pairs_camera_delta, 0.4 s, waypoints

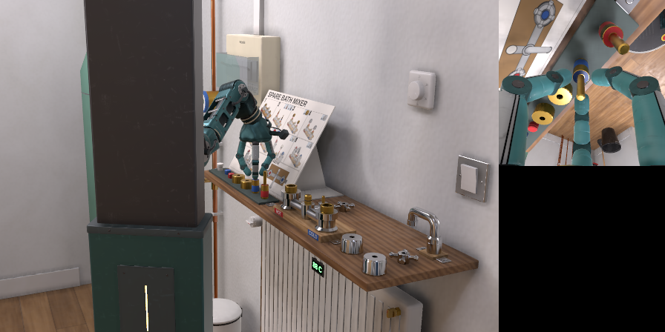R 17 17 1727, -1 97 24, -87 12 -48, 26, tips 0 -22 152, 18 11 152, -18 11 152. Base. Camera 1458, 0 -97 -24

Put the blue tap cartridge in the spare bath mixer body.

position x=+0 y=+1 z=+0 rotation rx=+0.0 ry=+0.7 rz=+0.3 grip=-8 thumb thumb_x=+0 thumb_y=+5 thumb_z=+0 index index_x=-4 index_y=-2 index_z=+0 middle middle_x=+4 middle_y=-2 middle_z=+0 | base forward=+0 left=+0 turn_left=+0.0
